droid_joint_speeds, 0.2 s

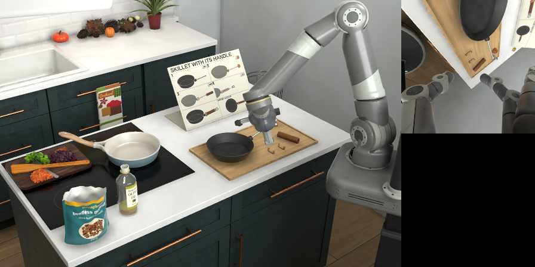R joints 35 19 56 130 -82 82 93, 452 -65 1106, 6 -63 -77, 52 -64 57, 55, tips 0 -42 176, 30 121 160, 0 36 178, -30 121 160. Torso joints 844. Base. Camera -102 1642 2099, 38 -78 -49, -90 -44 0

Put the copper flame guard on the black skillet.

[0.88, -0.18, 0.07, -0.01, 0.50, -0.93, -0.66, 0.68, 0.000, 0.017, -0.005, 0.000, 0.000, 0.000, 0.000, 0.000, 0.000, 0.000, 0.000, 0.000, -0.001, 0.000, 0.000, 0.00]
